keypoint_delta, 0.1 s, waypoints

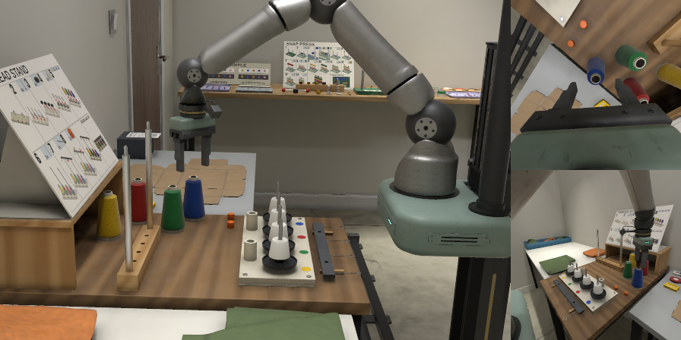R -145 409 1522, 0 100 0, -68 0 -74, 72. Camera 1353, 1 27 96, 100 -2 0

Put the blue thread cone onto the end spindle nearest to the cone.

R499521500500499500501500499
